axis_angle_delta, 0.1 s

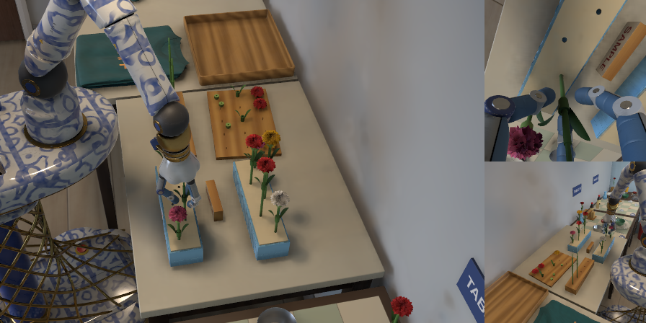R 237 -366 144, 8 -4 -100, 93 -36 8, 26, tips 0 -21 146, 18 10 146, -19 11 146. Base. Camera -184 -1195 1225, 40 57 -72, 84 -54 4

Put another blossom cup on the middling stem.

position: -0.9 0.3 1.5; rotation: 0.54 0.84 0.00 1.0; gripper: 2.6; thumb: 0.0 0.1 0.0; index: -0.1 0.0 0.0; middle: 0.0 0.0 0.0
base: 0.0 0.0 0.0
